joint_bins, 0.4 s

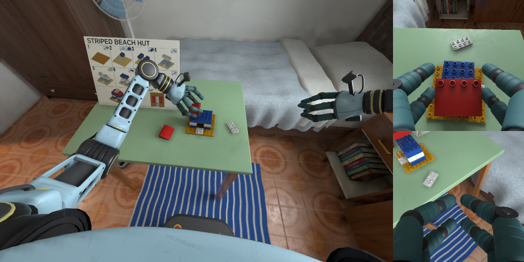R joints 17 50 9 104 86 -86 52, 516 -318 904, 45 59 -67, 79 -61 0, 4, tips 19 -10 131, 19 10 131, -19 11 131, -19 -11 131. L joints 41 18 -22 82 75 -90 32, 546 54 839, 3 -76 -64, -100 -3 -1, 58, tips 19 37 131, 19 -37 131, -19 -38 131, -19 38 131. Torso joints 571. Base. Camera 126 7 1261, 58 7 -82, 12 -99 0

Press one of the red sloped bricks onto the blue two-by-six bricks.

128 128 128 128 128 128 128 11 128 128 128 128 128 128 128 128 128 128 128 128 130 125 126 119 129 128 117 132 128 128 128 128 128 128 128 128 128 128 128 128 128 128 128 128
